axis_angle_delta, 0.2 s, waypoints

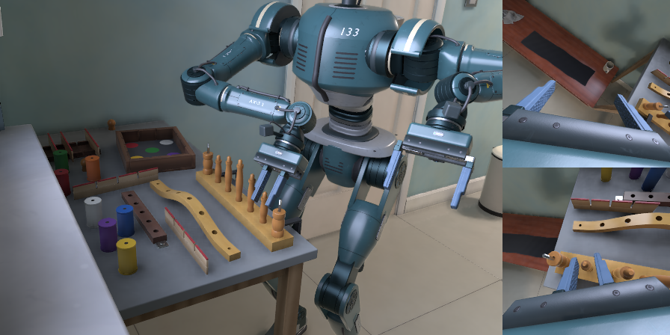R 441 65 85, 64 1 -77, 3 -100 0, 29. L 404 391 205, 63 6 -78, 9 -100 -1, 110. Base. Camera 1214 630 586, -72 -56 -41, -63 77 5

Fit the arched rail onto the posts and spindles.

right position: -0.4 -0.6 3.8; rotation: 0.54 -0.15 -0.83 1.5; gripper: 4.3
left position: 0.0 0.0 0.0
base: 0.0 0.0 0.0
